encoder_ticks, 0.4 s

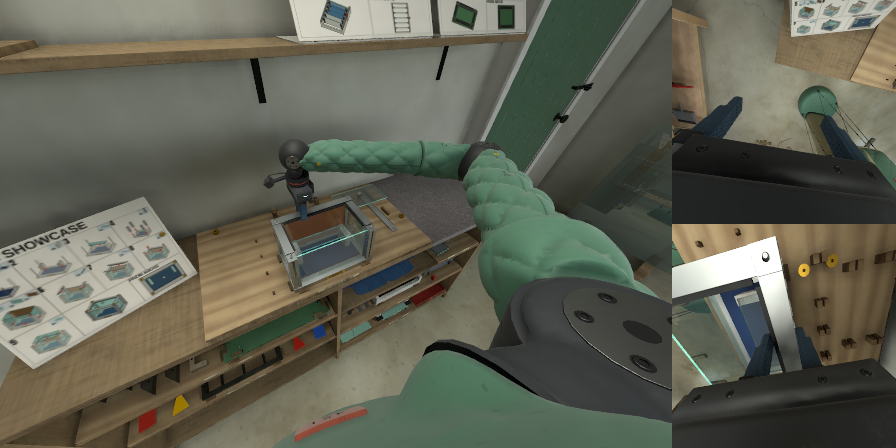R joints 77 50 -81 115 -99 91 -26, 699 -193 1041, 0 1 -100, 100 0 0, 32. L joints 24 112 -2 113 118 -102 21, 495 602 1434, 0 0 -100, 0 -100 0, 110. Torso joints 774. Base. Head -27 43. Camera 134 -34 1538, 64 -33 -69, -45 -89 0
2919,2613,1122,3352,925,3085,1751,32,2320,3327,2024,3336,3396,891,2287,110,774,0,0,2048,1742,2541

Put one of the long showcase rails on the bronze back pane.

2915,2614,1124,3348,929,3079,1746,0,2318,3328,2025,3336,3396,892,2288,110,774,0,0,2048,1743,2540
